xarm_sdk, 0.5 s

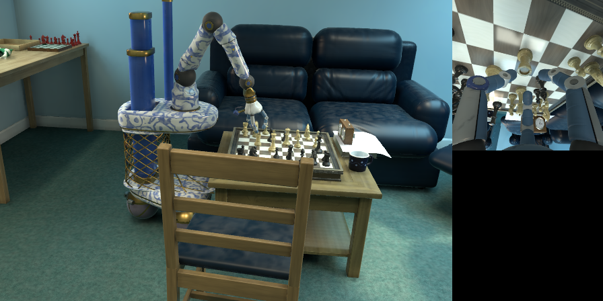R 448 -63 142, 27 9 -96, 20 97 14, 41, tips 0 -28 147, 25 14 147, -24 14 147. Base. Camera 470 -2176 839, -8 93 -36, 99 10 3
arm.set_servo_cartesian([448.0, -62.8, 141.6, 171.5, 13.9, 166.1])
arm.set_gripper_position(243)
arm.move_thumb(0.0, -28.4, 146.8)
arm.move_index(24.5, 14.1, 146.6)
arm.move_middle(-24.3, 14.1, 146.6)
base.move(0.0, 0.0, 0.0)

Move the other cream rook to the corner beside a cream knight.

arm.set_servo_cartesian([451.1, -67.7, 130.4, 171.2, 14.2, 164.8])
arm.set_gripper_position(242)
arm.move_thumb(0.0, -28.5, 146.7)
arm.move_index(24.0, 14.6, 146.5)
arm.move_middle(-24.2, 14.0, 146.4)
base.move(0.2, 0.1, 0.0)
